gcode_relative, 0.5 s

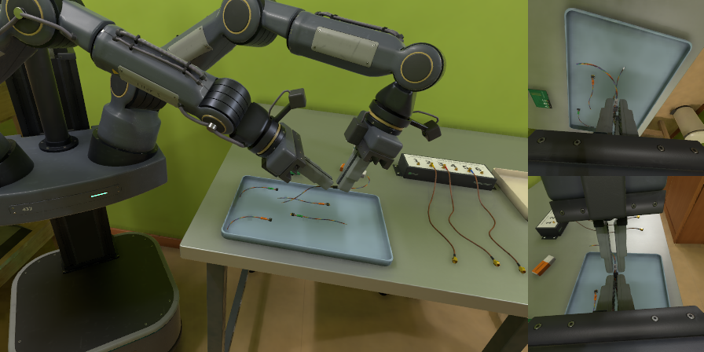R 516 418 95, 41 72 -56, 87 -50 0, 4. L 535 451 94, -16 -27 -95, 87 -50 0, 8. Camera 899 42 416, -72 46 -53, 50 86 8

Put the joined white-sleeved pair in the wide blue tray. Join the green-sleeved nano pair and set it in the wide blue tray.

T1 G91 G1 X0.0 Y0.0 Z0.0 A0.0 B0.0 C0.0 S0.0
T2 G91 G1 X0.0 Y-0.6 Z0.6 A0.0 B0.0 C0.0 S12.9
